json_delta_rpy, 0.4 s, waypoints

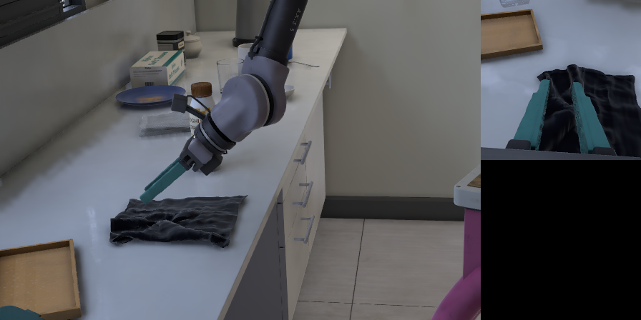R 862 205 901, 66 39 -64, 51 -86 0, 29. Camera -44 1128 1394, 57 -75 -33, -81 -59 -6

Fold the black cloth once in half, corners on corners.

{"arm": {"position": {"x": 19.5, "y": 52.7, "z": -45.3}, "rotation": {"roll": 0.3, "pitch": -0.7, "yaw": 12.2}, "grip": 0.24}}
